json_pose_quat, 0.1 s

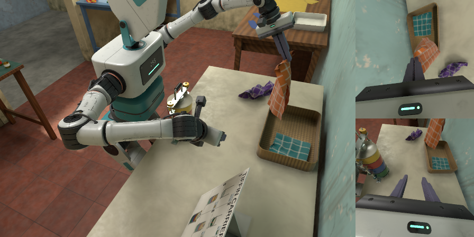R 506 -237 228, 14 69 -71, 98 -20 0, 49. L 683 148 352, 50 -2 -86, -86 5 -50, 3. Base. Camera 661 -837 855, -33 67 -66, 92 39 -6
{"right": {"position": [0.506, -0.237, 0.228], "rotation": [0.242, -0.716, -0.584, -0.296], "gripper": 0.049}, "left": {"position": [0.683, 0.148, 0.352], "rotation": [0.182, -0.664, 0.700, -0.187], "gripper": 0.003}, "base": [0.000, 0.000, 0.000]}

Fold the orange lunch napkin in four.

{"left": {"position": [0.686, 0.148, 0.350], "rotation": [0.177, -0.643, 0.720, -0.192], "gripper": 0.000}}
